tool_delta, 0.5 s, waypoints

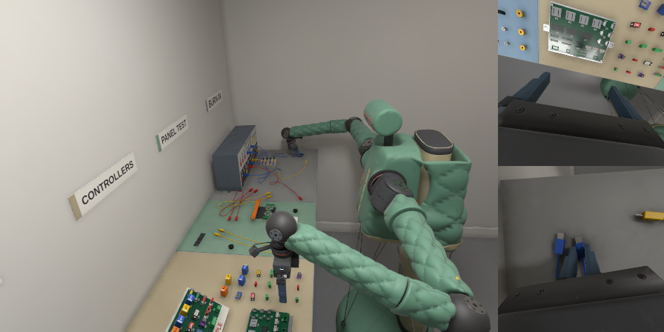R 303 969 2338, 42 91 0, 1 0 -100, 15. L 40 731 748, 0 100 0, 20 0 98, 110. Base. Camera 987, -4 40 91, 100 10 0

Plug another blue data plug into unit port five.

R530492373528500439485 L500500500 B500500500
